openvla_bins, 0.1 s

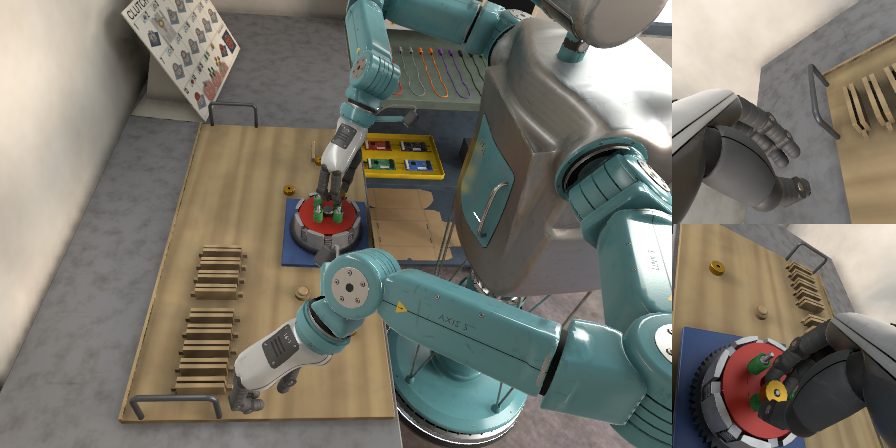R 5 -61 882, -6 67 74, -60 56 -57, 15, tips 15 30 124, 25 61 125, 6 60 125. L -86 215 593, -8 69 72, 89 -28 37, 21, tips 15 -29 125, 23 -64 126, 7 -65 126. Base. Camera 1552, 8 -69 -72

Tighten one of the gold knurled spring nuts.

128 128 128 127 148 151 2 128 128 128 128 128 128 128 128 128 128 128 128 128 128 128 56 128 128 128 128 128 128 128 128 128 128 128 128
